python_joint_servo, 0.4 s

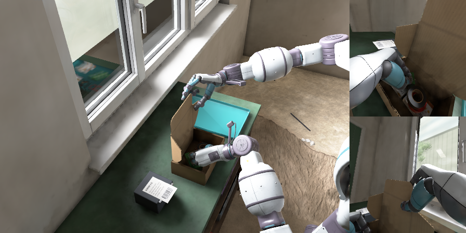R joints 73 57 -73 99 7 24 85, 724 -109 1021, 16 83 -53, 59 35 73, 34, tips 21 19 153, 21 94 155, 9 55 93. L joints 27 9 -41 113 -37 -85 118, 643 -2 831, 64 -31 -70, -42 -91 1, 0, tips 25 -48 151, 27 -64 154, 8 -56 79. Torso joints 501. Camera 230 791 1886, 40 -62 -68, -85 -52 -2
right.servo_j([1.275, 1.001, -1.267, 1.720, 0.130, 0.413, 1.483])
right.gripper.move(0.034)
right.move_thumb(0.021, 0.019, 0.153)
right.move_index(0.021, 0.094, 0.155)
right.move_middle(0.009, 0.055, 0.093)
left.servo_j([0.472, 0.152, -0.715, 1.971, -0.651, -1.477, 2.062])
left.gripper.move(0.000)
left.move_thumb(0.025, -0.048, 0.151)
left.move_index(0.027, -0.064, 0.154)
left.move_middle(0.008, -0.056, 0.079)
torso.move(0.501)

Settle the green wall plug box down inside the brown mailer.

right.servo_j([1.274, 0.996, -1.265, 1.720, 0.130, 0.408, 1.481])
right.gripper.move(0.029)
right.move_thumb(0.021, 0.023, 0.154)
right.move_index(0.022, 0.092, 0.155)
left.servo_j([0.473, 0.152, -0.717, 1.958, -0.654, -1.474, 2.064])
left.move_thumb(0.022, -0.055, 0.149)
left.move_index(0.028, -0.057, 0.152)
left.move_middle(0.008, -0.055, 0.080)
